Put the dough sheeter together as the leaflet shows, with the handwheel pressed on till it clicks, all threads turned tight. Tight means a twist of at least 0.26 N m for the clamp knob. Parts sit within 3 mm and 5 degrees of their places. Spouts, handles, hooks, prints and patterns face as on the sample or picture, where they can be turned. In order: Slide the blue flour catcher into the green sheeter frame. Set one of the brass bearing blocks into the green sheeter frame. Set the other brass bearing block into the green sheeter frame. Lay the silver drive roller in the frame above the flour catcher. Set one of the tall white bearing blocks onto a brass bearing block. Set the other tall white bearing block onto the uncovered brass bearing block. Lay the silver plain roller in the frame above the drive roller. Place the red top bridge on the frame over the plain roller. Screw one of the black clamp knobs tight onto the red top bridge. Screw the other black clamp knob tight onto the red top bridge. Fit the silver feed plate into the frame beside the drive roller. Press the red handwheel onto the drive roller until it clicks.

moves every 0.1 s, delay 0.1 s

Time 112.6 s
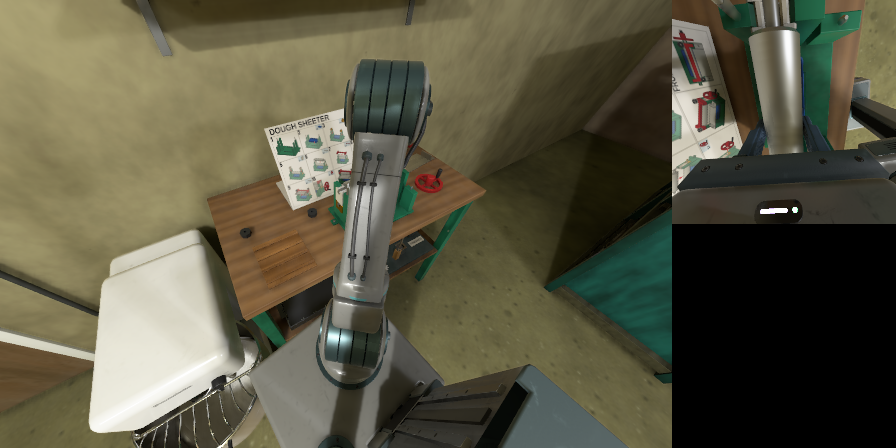C550 R529632403499600499549500413052e514537325 E462550

hold
hold
hold
hold
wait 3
R500501500
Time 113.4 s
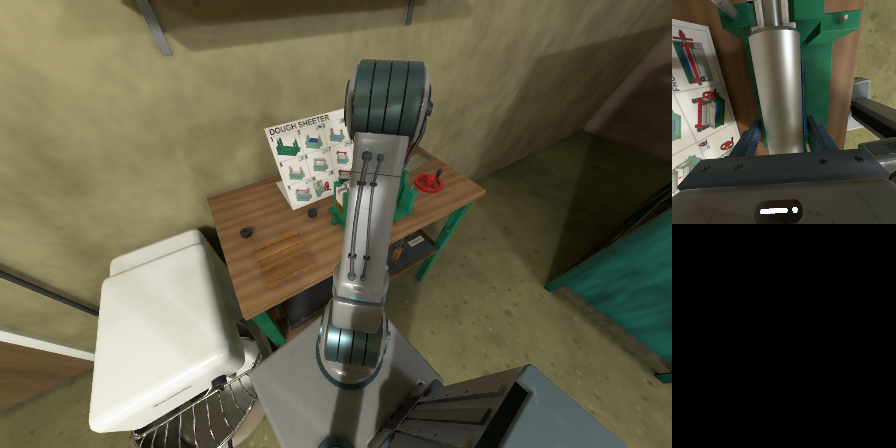C550 R529632403499600499549500413064e514536325 E462550

hold
hold
hold
R500491500
R500483500
R499478500
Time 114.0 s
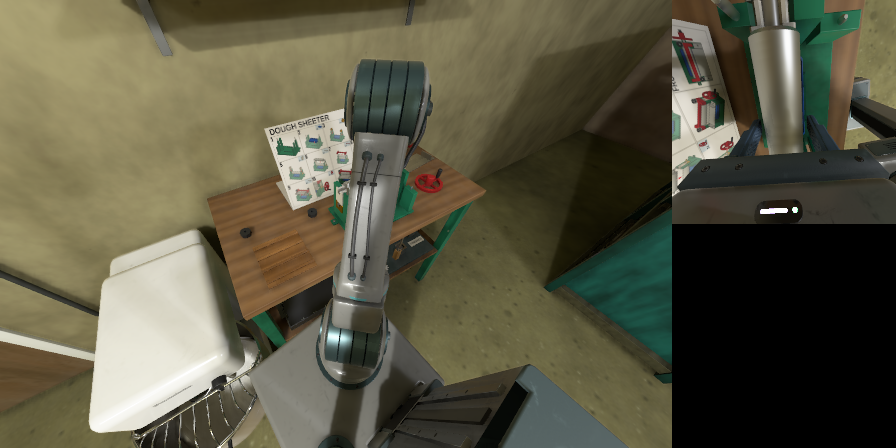C550 R529631403499600499549499413064e514536325 E462550

R496478499
R485480495500497500500
R471480491500494500500
R457478487500487500500
R449476484500481500500
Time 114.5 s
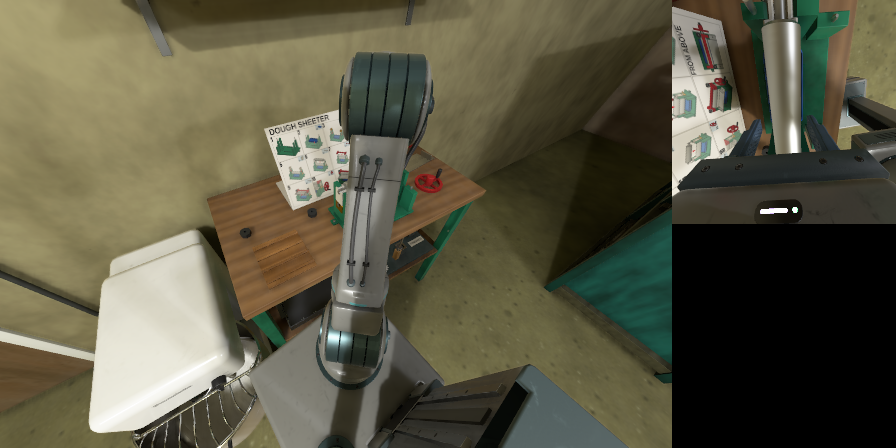C550 R523620401499600499553500415064e512533319 E462550

R444478481500478500500
R442480480500478500500
R442485479500478500500
R442488478500478500500
R442490477500479500500
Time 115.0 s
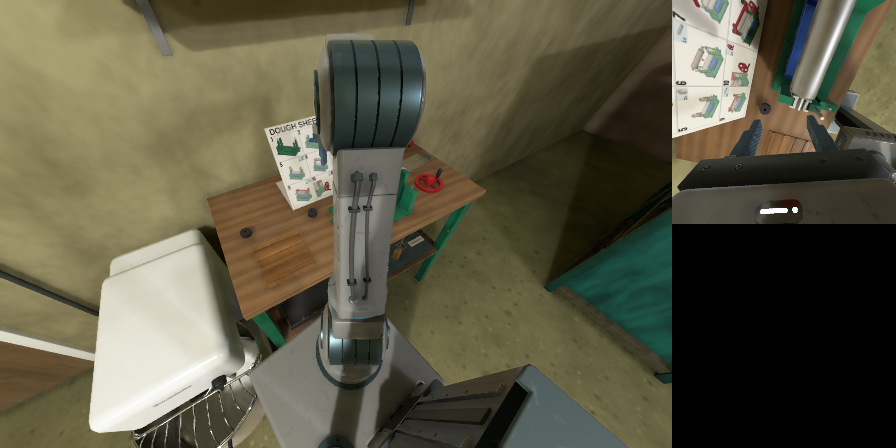C550 R493609391500600499581500442064e505528307 E462550

R443490478500481501500
R450491481500487501500
R459491485500494500500
R472493490
R484496494
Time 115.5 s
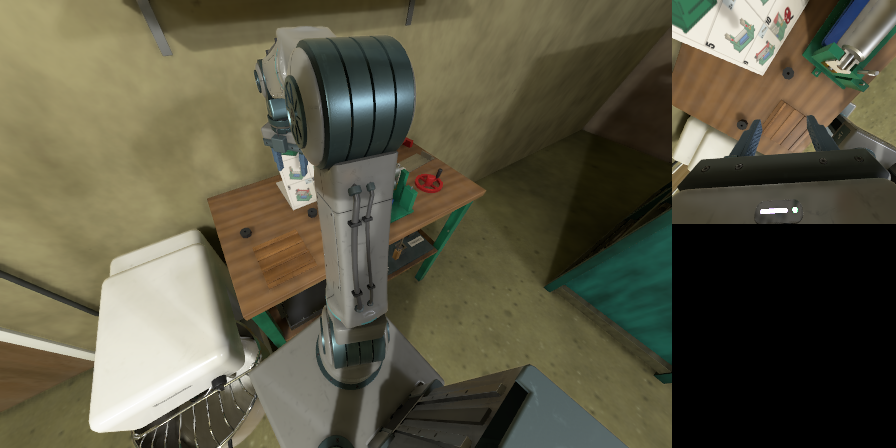C550 R465604381500600500594500467064e500527302 E462550

R493498498500500501500
hold
hold
R500500500
B499500501
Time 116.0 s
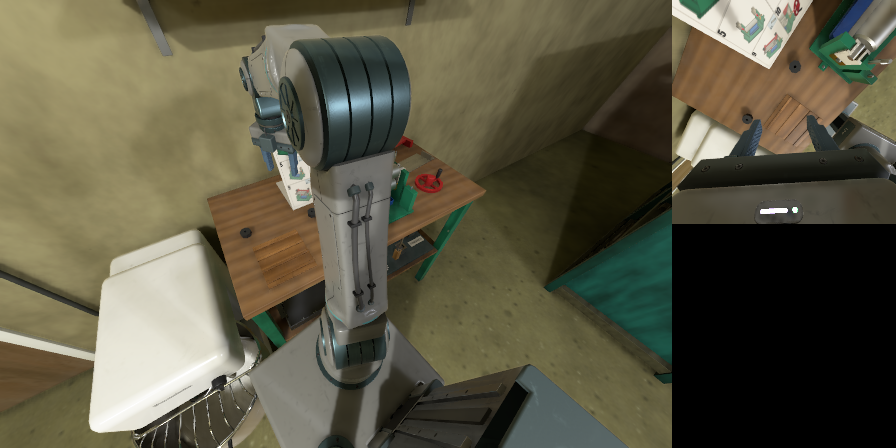C550 R461603379500600500594500467064e499527302 E462550

B492500508
B478500521
R501499498 B462499537
B450498548
R500499498 B444497554
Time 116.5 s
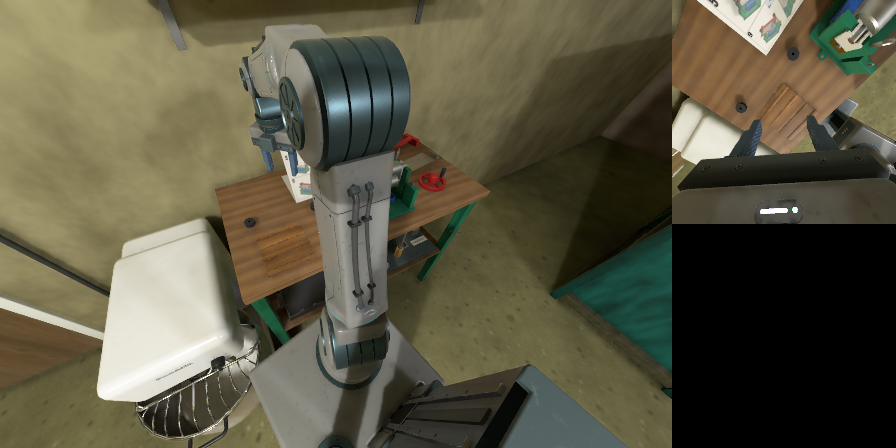C550 R461603379500600499594500467064e499527304 E462550

B443497554
B447497549
B456498540
B469499527
R500501502 B485499513
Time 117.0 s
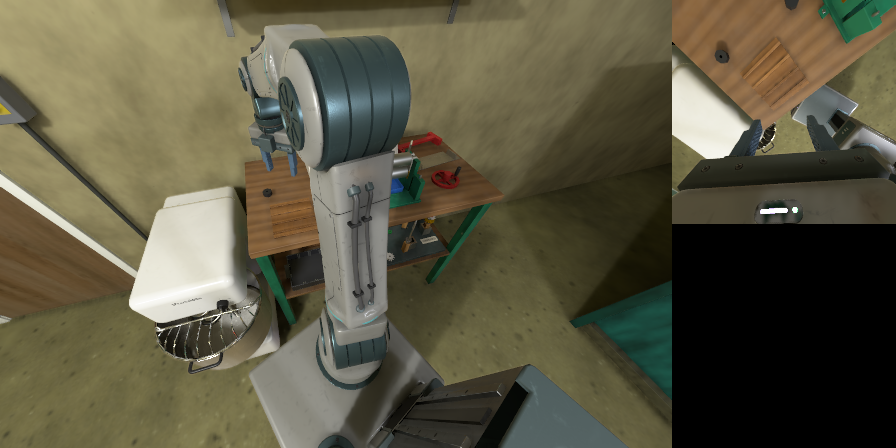C550 R460603379500600500594500467064e498527304 E462550

B497500501
R500501502 B501500493
B501500488
B500500483
B500500478
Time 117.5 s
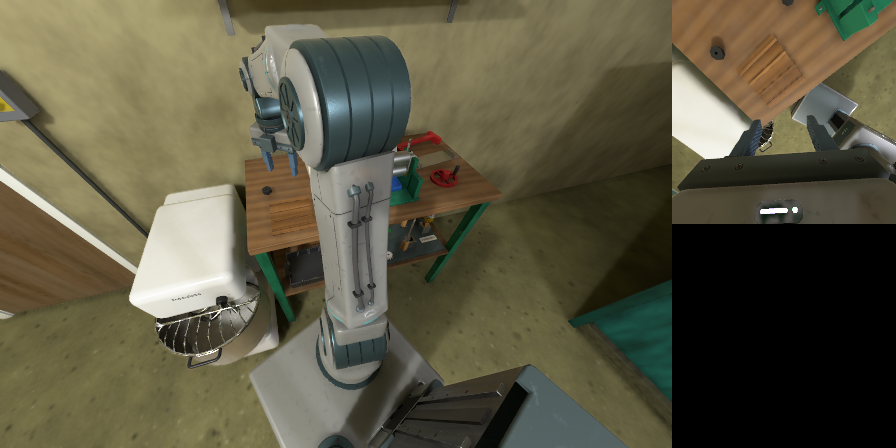C550 R461603379500600500594500467064e499527302 E462550

R500500501 B500500473
B500500468
B500500463
B500500458
B500500454
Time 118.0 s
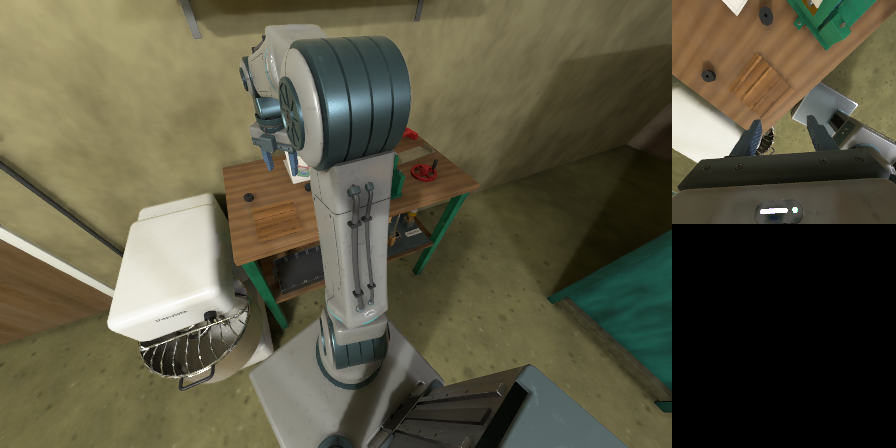C550 R461603379500600500594500467064e499527301 E462550

R501500500 B500500450
B500500445
B500500441
B500500437
B500500434
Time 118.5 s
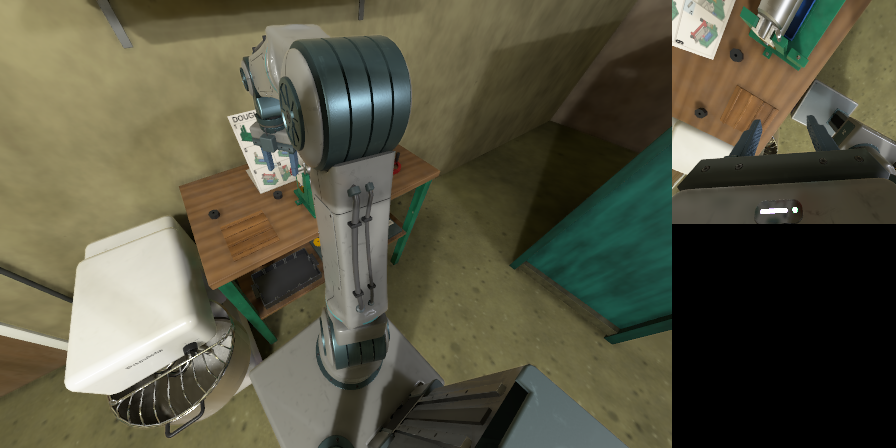C550 R461603379500600500594500467064e499527301 E462550

B500500430
B500499427
R501500501 B500499424
B499499421
B499499419
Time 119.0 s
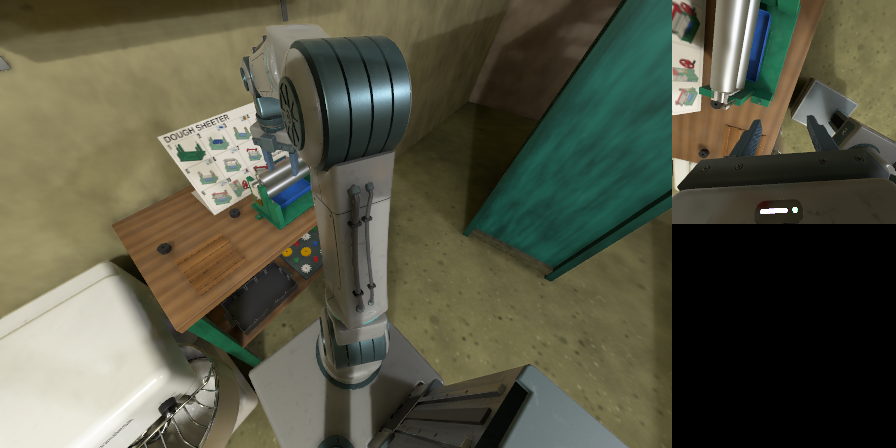C550 R461603379500600500594500467064e499527301 E462550

B500499417
B500499415
B500499413
R500500499500501500500 B500499412
R500500500 B500499412
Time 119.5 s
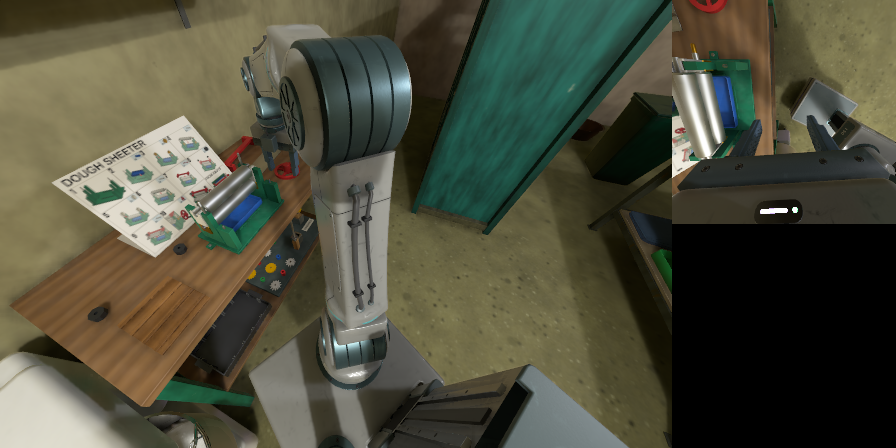C550 R461603379500600500594500467064e498527301 E462550

B500499412
B499499412
B499499412
B499499412
B500499413
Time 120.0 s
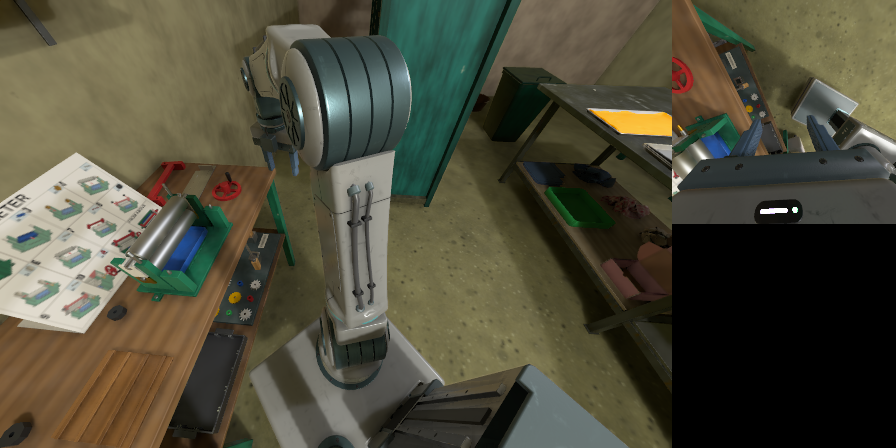C550 R461603379500600500594500466064e498527301 E462550

B500499415
B500499417
B499499419
B499499420
B499499423
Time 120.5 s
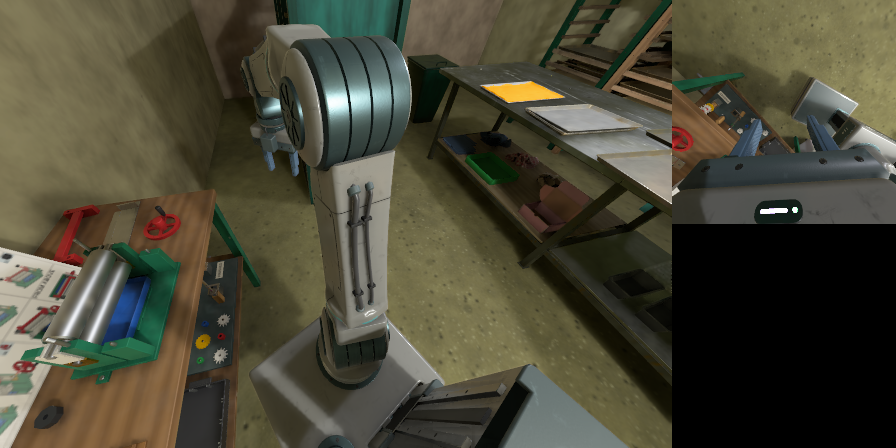C550 R461603379500600500594500466064e499527301 E462550

B499499425
B499499429
B499499432
B499499436
B499499440
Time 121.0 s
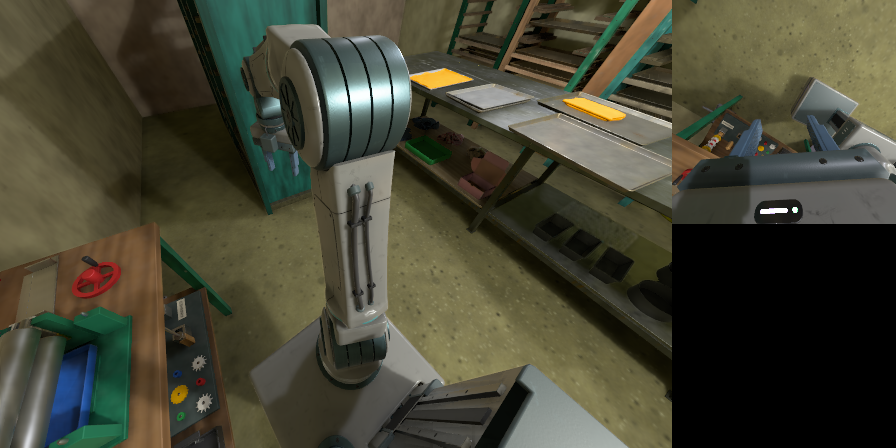C550 R461603379500600500594500466064e499527301 E462550

B500499444
R499500499 B500499449
B499499453
R500499499500499500500 B499499458
R500499500 B499499461
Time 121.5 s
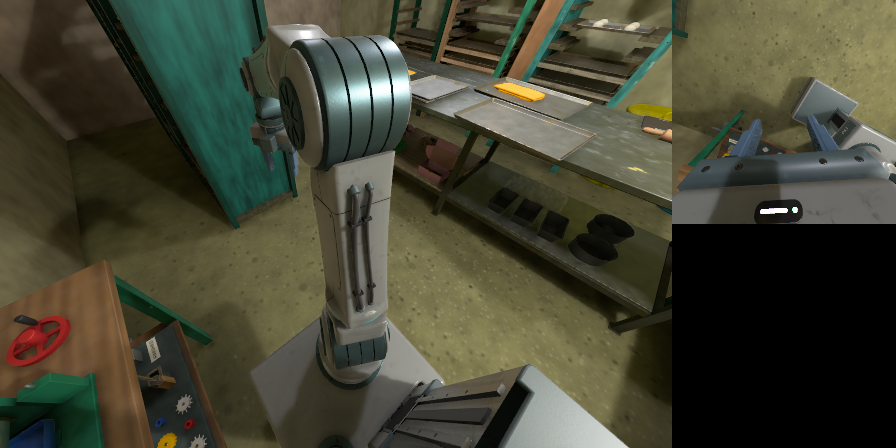C550 R461603379500600500594500466064e499527301 E462550

B499499467
B499499472
B500499477
B500499482
R499500500 B500499488
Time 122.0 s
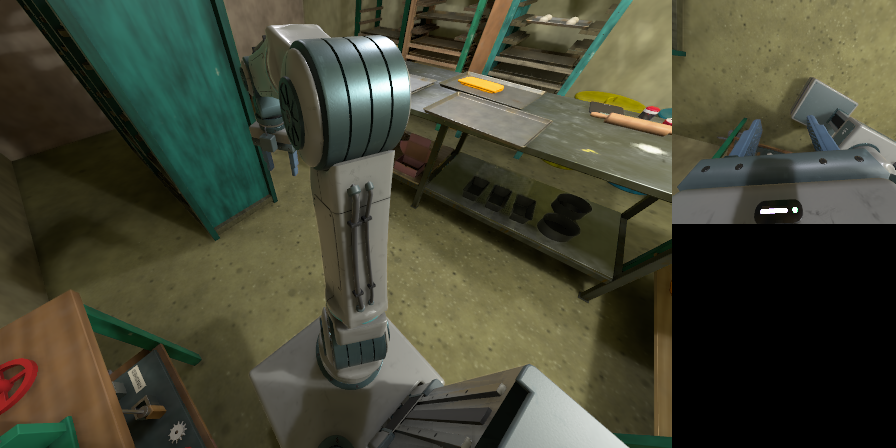C550 R461603379500600500594500467064e499527302 E462550

B499499493
R500500499
B502499504
B506499512
B509499523
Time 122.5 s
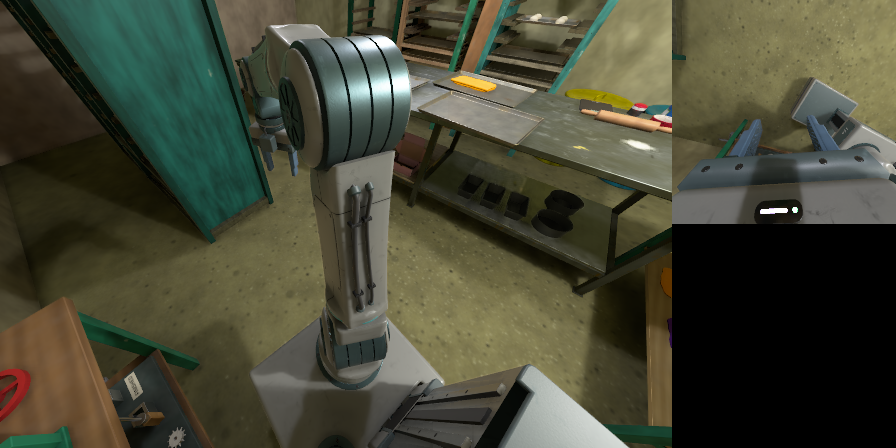C550 R461603379499600500594500467064e500527302 E462550

R499500500 B512499535
B515499543
R499500500 B518500550
B521500558
R499500500 B524501565
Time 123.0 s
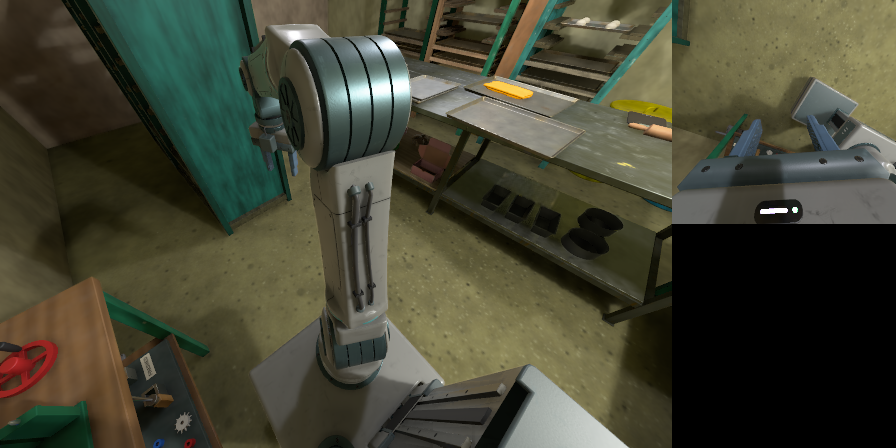C550 R461603379499600500594500467064e501527301 E462550

B526501572
R499500500 B528502579
B530502584
B533503588
B534503591
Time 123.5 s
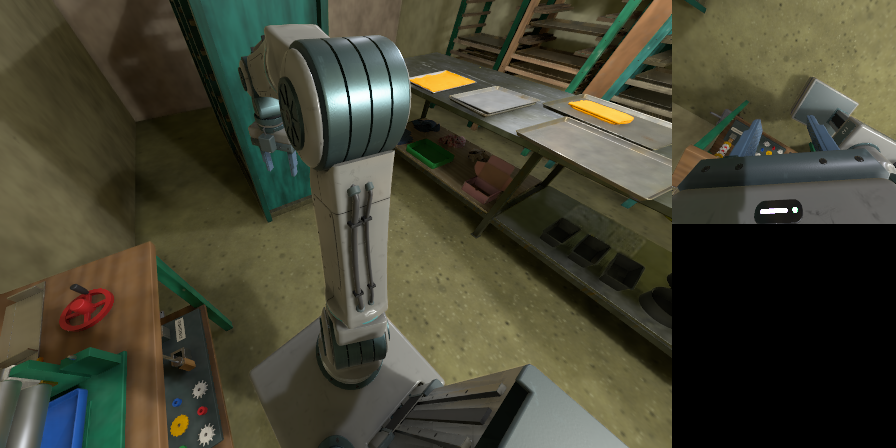C550 R460603379500600500594500467064e501527301 E462550

R499500500 B535504593
B536504593
B536504593
B536504592
B536505591
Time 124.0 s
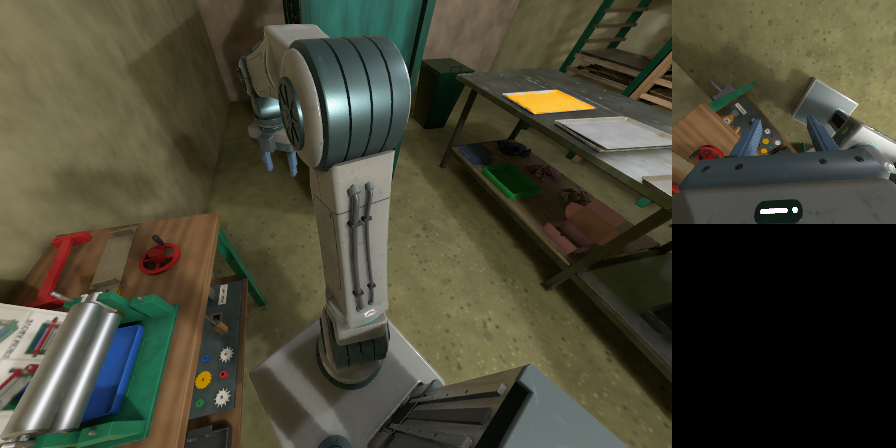C550 R460603379500600499594500467064e502527300 E462550

B536505588
B535505584
B534504579
B533504575
B531504570
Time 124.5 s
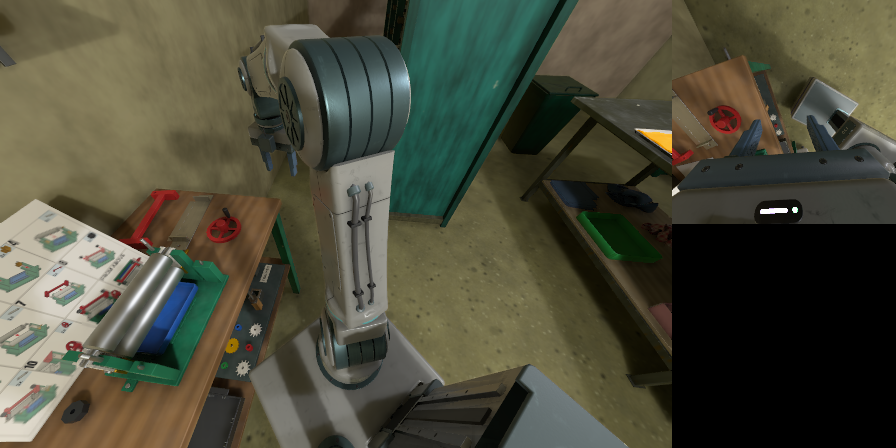C550 R460603379500600500594500467064e501527301 E462550

R501500500 B529504566
B526503558
B524503551
B521503546
B518503542
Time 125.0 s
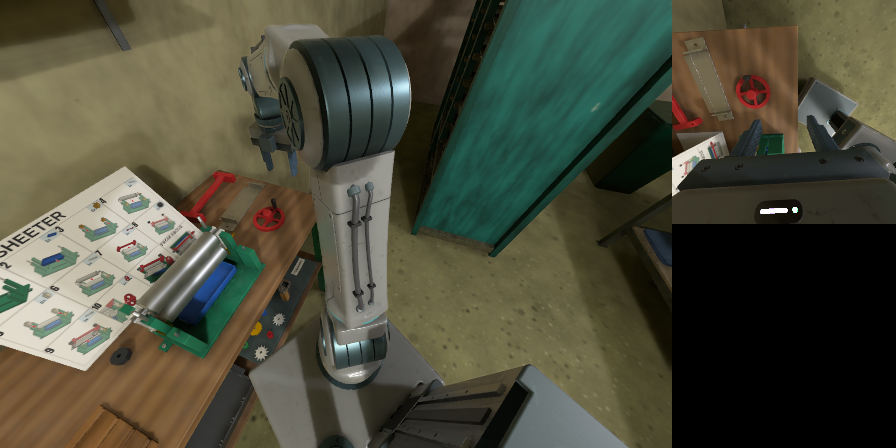C550 R461603379500600500594500467064e501527301 E462550

B515502534
R501500500 B512502527
B509502521
B506502514
R501500500 B503502507
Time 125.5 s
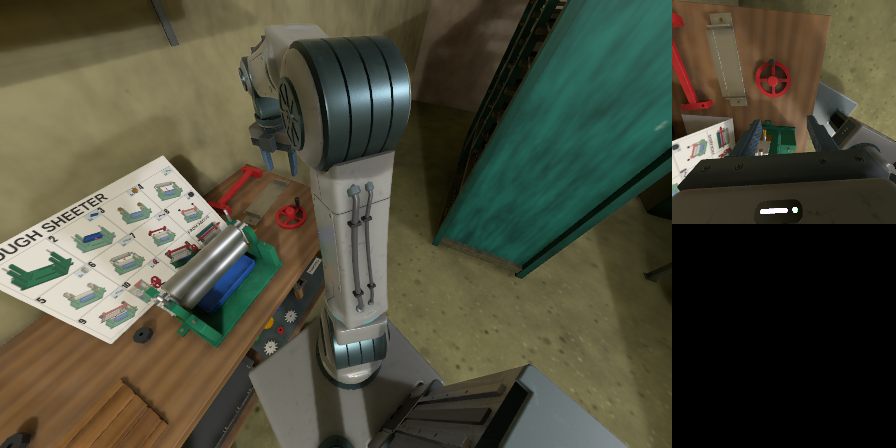C550 R461603379500600500594500467064e500527301 E462550

hold
hold
hold
hold
hold
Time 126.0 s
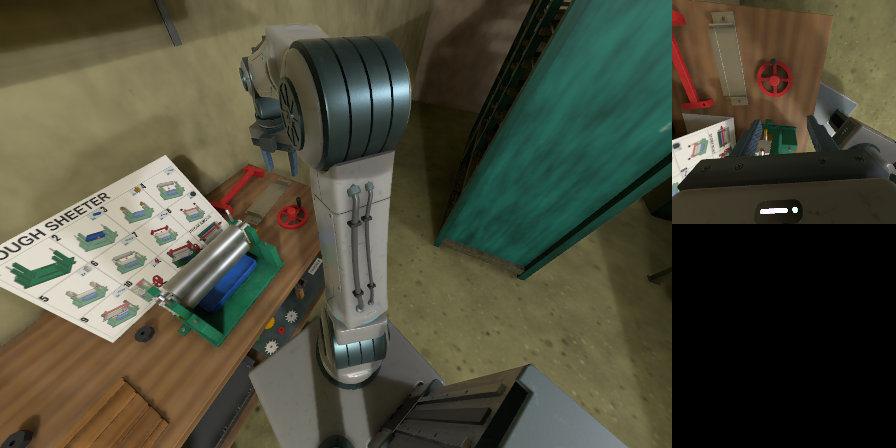C550 R461603379500600500594500467064e500527302 E462550

hold
hold
hold
hold
R500499500 B500500500
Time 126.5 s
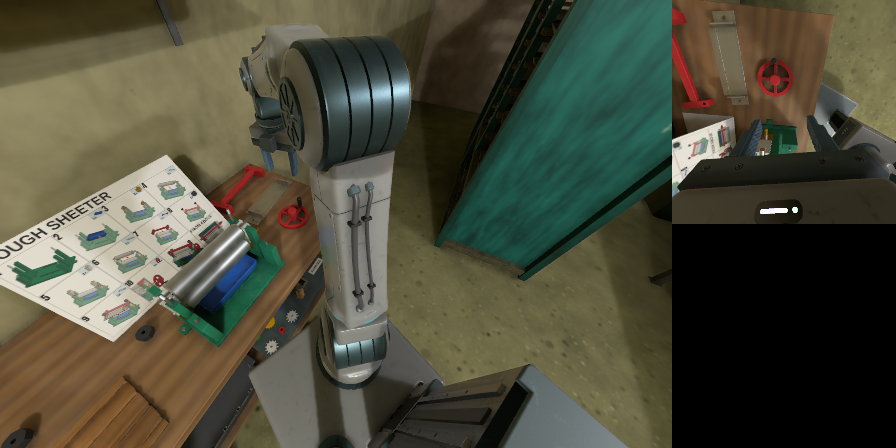C550 R461603379500600500594500467064e500527302 E462550

R500494500e500494500
R500487500e500486500
R500479500e500480500
R500474500e500479499
R500475500e500479499
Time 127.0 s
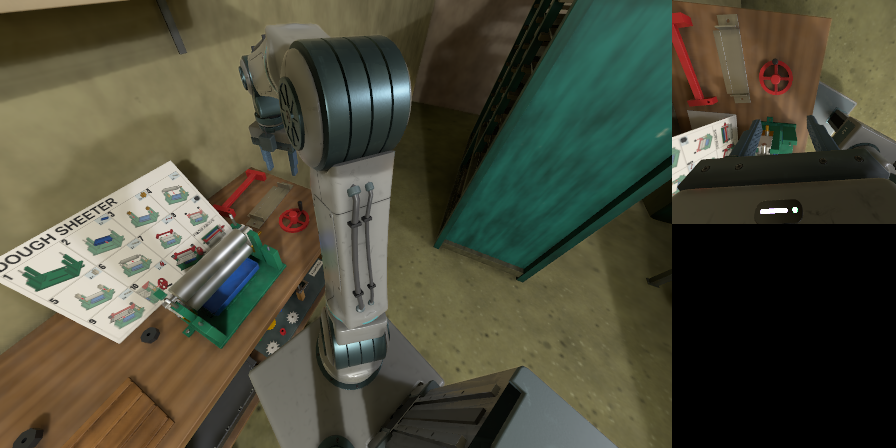C550 R461602379500600500594500467064e499528302 E462550

R500478500e500479500
R500480500e500479500
R500480500e500479500
R500480500e500479500
R500479500e500479500
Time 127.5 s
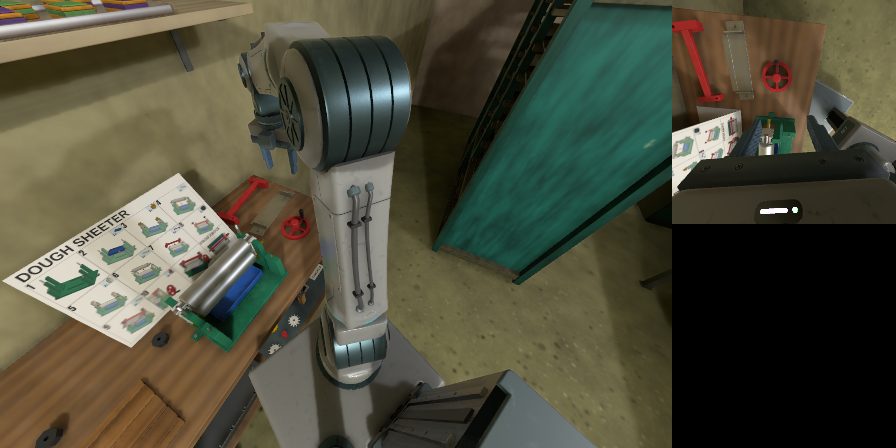C550 R461601379500600500594500467064e499528301 E462550

R500480500e500479500
R500484500e500479501
R500491500e500485501
hold
R500500500
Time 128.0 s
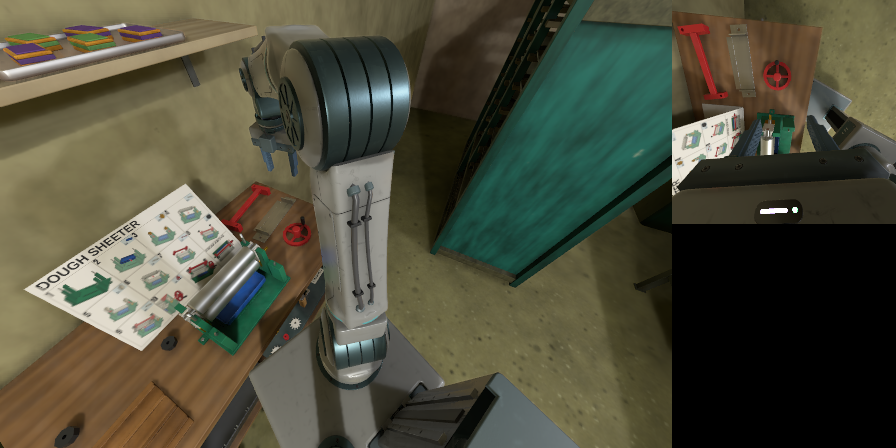C550 R461603379500600499594500467064e499527302 E462550

hold
hold
hold
E509501
E533504
E567509
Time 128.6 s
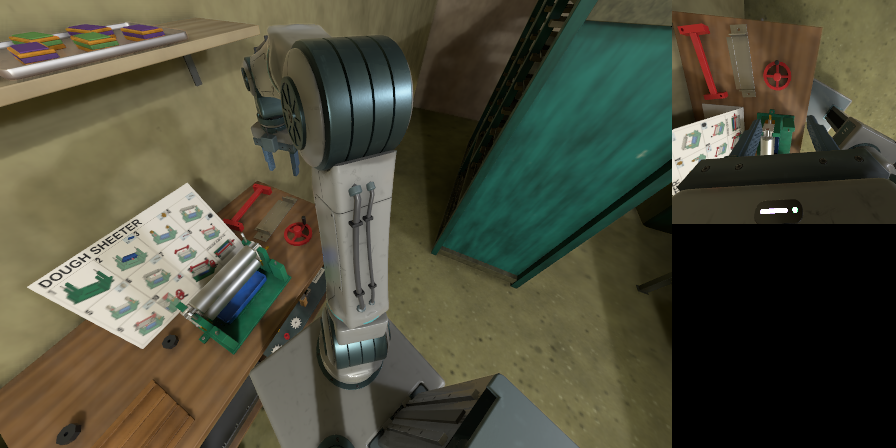C550 R463603380500600500594500465064e501527302 E463550

E599513
E622516
E630517
E623516
E599513
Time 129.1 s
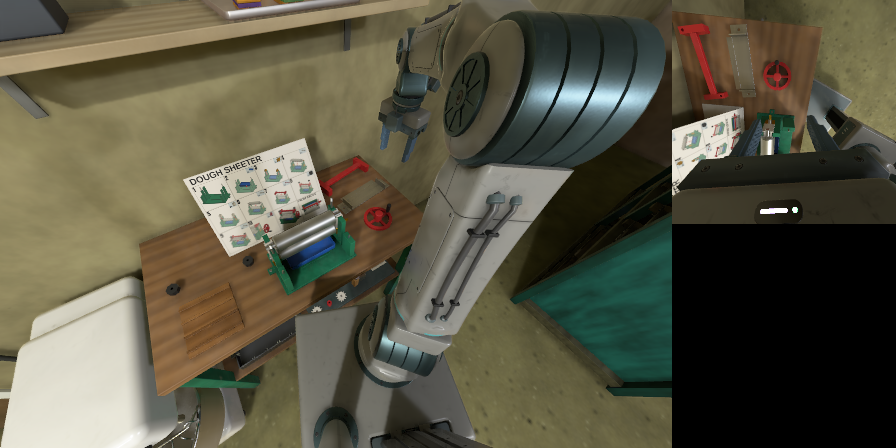C554 R548601376499600500561500421064e539526290 E495554

E564509
hold
hold
hold
hold
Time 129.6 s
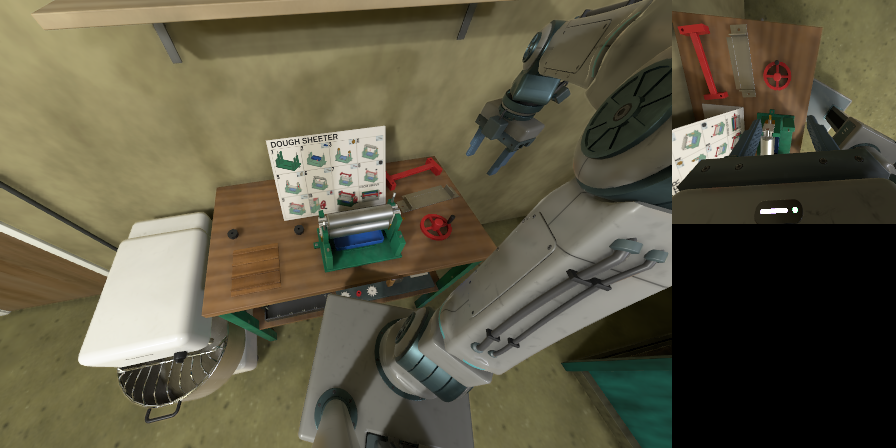C557 R588601356499600500536500407064e554525276 E511556

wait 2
R499500505
R497499512501500498500
R495494519502500494500
R495490522504500491500
R496495519504500491500
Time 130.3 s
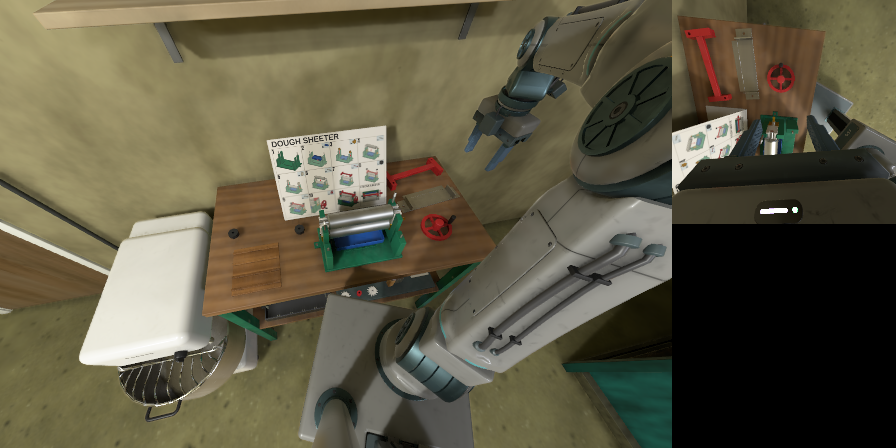C557 R587600360503600501536500407064e554525278 E511556

R498505514503500493500
R498521515502499494500
R497535520502499495500
R495544529502500496500
R493547536502500497500
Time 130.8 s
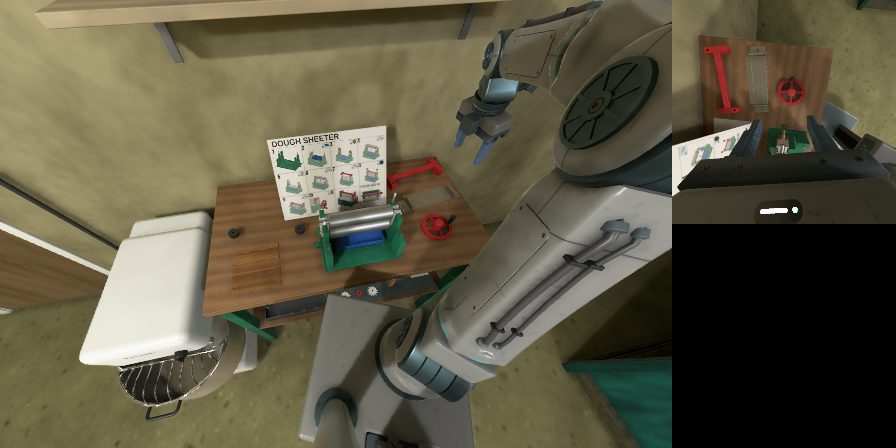C557 R585606370516598507537500407064e555527283 E511556

R492545542502500497500
R492541546501500497500
R491537550501500498500
R490535552
R490533552501500499500
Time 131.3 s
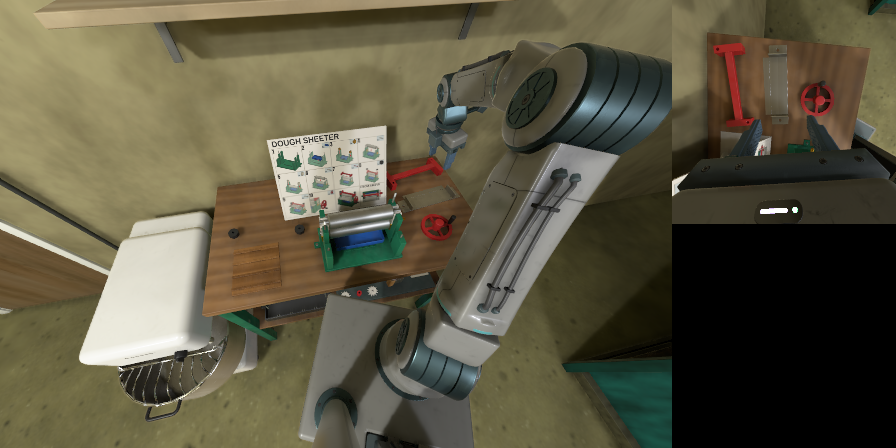C557 R581630393521597508537500407064e560539307 E511556

R490532553
R490533552
R491534550
R493534544
R494534536
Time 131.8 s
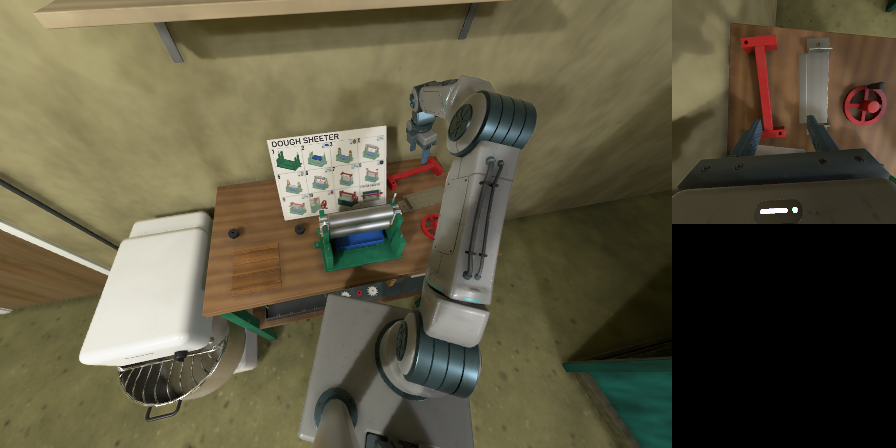C557 R575648420522597508536500407064e559563332 E511556

R497529522
R499524509
R500516502
R500510501
R500505501
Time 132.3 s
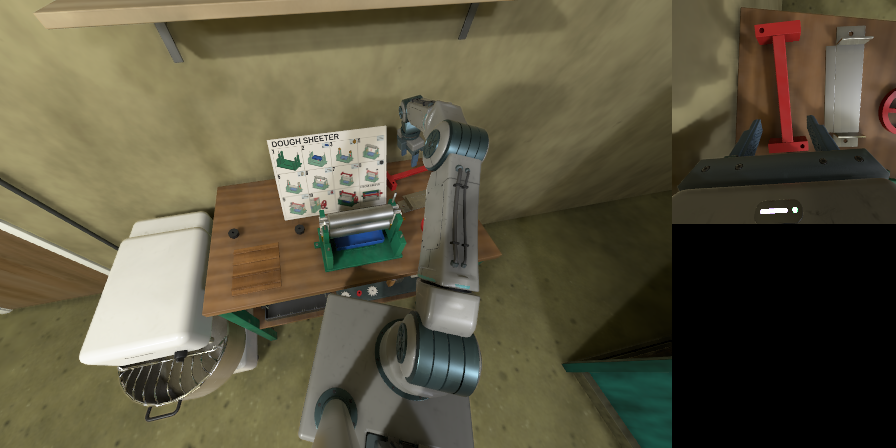C557 R574663431522597509536500407064e558579342 E511556

hold
R500499499
hold
hold
hold
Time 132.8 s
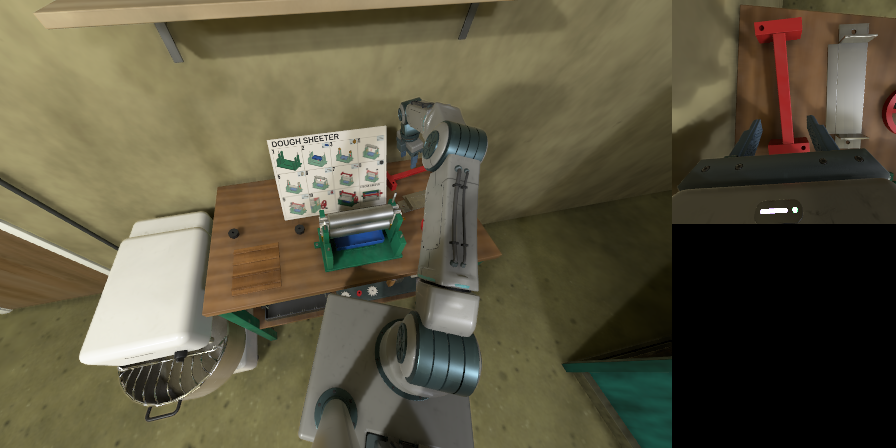C557 R574664431522597509536500407064e558579342 E511556

R502505500500500499486
R505511501
R508520503
R512527504501500500500
R514530504
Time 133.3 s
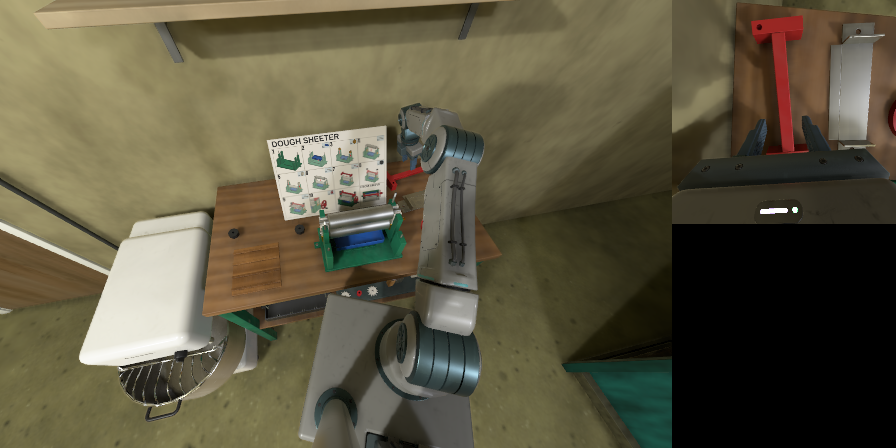C557 R576670432523597509536500407050e558582343 E511556

R514528503
R515524504
R514519505
R511512504
R506507503
